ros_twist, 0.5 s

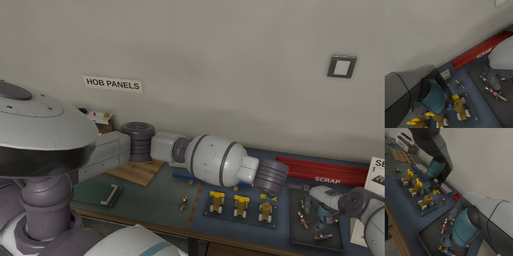R 689 -323 98, 3 12 -99, 70 70 11, 28, tips 21 24 153, 22 91 155, 9 54 93. L 679 -169 120, 5 2 -100, -90 -44 -5, 0, tips 22 -43 153, 25 -72 155, 9 -55 79. Base. Camera -62 -386 954, 66 47 -59, 56 -83 -3

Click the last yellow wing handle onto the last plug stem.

right_twist: {linear: {x: 0.000, y: 0.000, z: 0.000}, angular: {x: 0.00, y: 0.00, z: 0.00}}
right_gripper: {position: 0.027}
right_thumb: {thumb_x: 0.000, thumb_y: 0.000, thumb_z: 0.000}
right_index: {index_x: 0.000, index_y: 0.000, index_z: 0.000}
right_middle: {middle_x: 0.000, middle_y: 0.000, middle_z: 0.000}
left_twist: {linear: {x: -0.003, y: 0.000, z: -0.027}, angular: {x: 0.00, y: 0.00, z: 0.04}}
left_gripper: {position: 0.001}
left_thumb: {thumb_x: 0.000, thumb_y: 0.000, thumb_z: 0.000}
left_index: {index_x: 0.000, index_y: 0.000, index_z: 0.000}
left_middle: {middle_x: 0.000, middle_y: 0.000, middle_z: 0.000}
cmd_vel: {linear: {x: 0.000, y: 0.000}, angular: {z: 0.000}}
